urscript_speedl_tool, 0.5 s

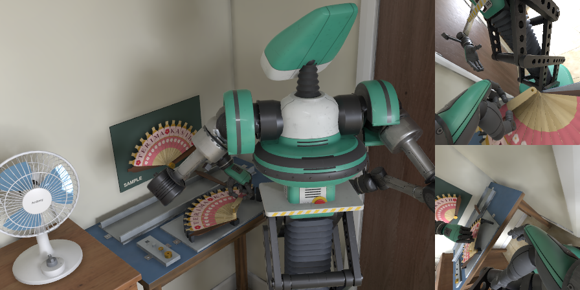R 310 907 1487, -95 23 -20, -5 53 85, 96, tips 15 -12 123, 21 106 124, 4 106 125, -13 107 122, -28 104 102. L 32 949 1556, 1 100 2, -91 0 42, 9, tips 17 -29 107, 18 -63 108, 7 -44 68, -10 -41 61, -22 -40 55. Base. Camera 1015, -2 42 91, 100 6 0

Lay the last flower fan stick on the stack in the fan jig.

speedl(in_tool([0.000, 0.000, 0.000, 0.00, 0.00, 0.00]), a=5) # right
rq_move(0) # right
set_thumb([0.000, 0.000, 0.000]) # right
set_index([0.000, 0.000, 0.000]) # right
set_middle([0.000, 0.000, 0.000]) # right
set_ring([0.000, 0.000, 0.000]) # right
set_little([0.000, 0.000, 0.000]) # right
speedl(in_tool([-0.001, -0.001, 0.008, 0.00, -0.01, 0.00]), a=5) # left
rq_move(255) # left
set_thumb([0.000, 0.000, 0.000]) # left
set_index([0.000, 0.000, 0.000]) # left
set_middle([0.000, 0.000, 0.000]) # left
set_ring([0.000, 0.000, 0.000]) # left
set_little([0.000, 0.000, 0.000]) # left
set_base([0.000, 0.000, 0.000])
